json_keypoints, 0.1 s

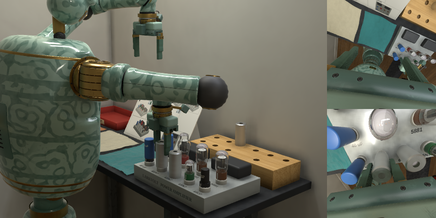R 327 -199 128, 0 0 -100, 1 -100 0, 40. L 443 34 414, 0 0 -100, 14 -99 0, 110. Base. Camera -570 -1339 624, 60 76 -24, 78 -62 0
{"right": {"points": [326.0, -199.0, 248.2, 326.4, -169.0, 128.2, 326.7, -228.8, 128.1]}, "left": {"points": [442.3, 34.7, 534.1, 452.1, -30.0, 414.4, 433.6, 98.7, 413.9]}, "base": [0.0, 0.0, 0.000]}

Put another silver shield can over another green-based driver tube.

{"right": {"points": [326.7, -199.1, 243.3, 327.2, -173.0, 123.3, 327.5, -225.0, 123.3]}, "left": {"points": [442.3, 34.8, 534.1, 452.2, -29.9, 414.3, 433.6, 98.7, 413.8]}, "base": [-0.1, 0.0, 0.000]}
